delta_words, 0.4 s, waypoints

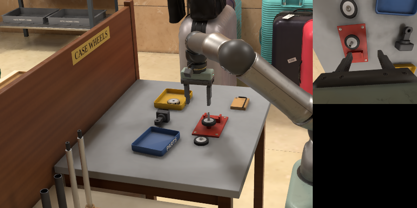R 103 783 1717, 0 100 0, -95 0 33, 67. Base. Camera 885, -3 42 91, 100 6 0

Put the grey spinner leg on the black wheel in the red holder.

R left 73 down 33 away 61 cw 1 B500500500
